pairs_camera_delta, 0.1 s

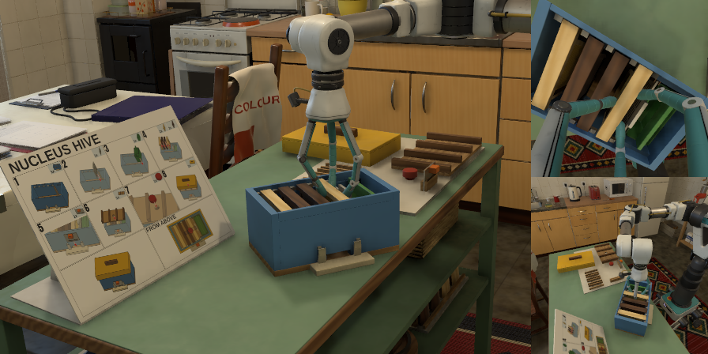R 124 25 1426, 4 94 33, 94 -15 30, 40, tips 0 -11 200, 29 18 200, -29 19 200. Base. Camera 631, -5 -94 -34

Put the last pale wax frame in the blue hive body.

position x=+0 y=+3 z=+1 grip=-15 thumb thumb_x=+0 thumb_y=+18 thumb_z=-6 index index_x=-8 index_y=-14 index_z=-3 middle middle_x=+9 middle_y=-14 middle_z=-3 | base forward=+0 left=+0 turn_left=+0.0
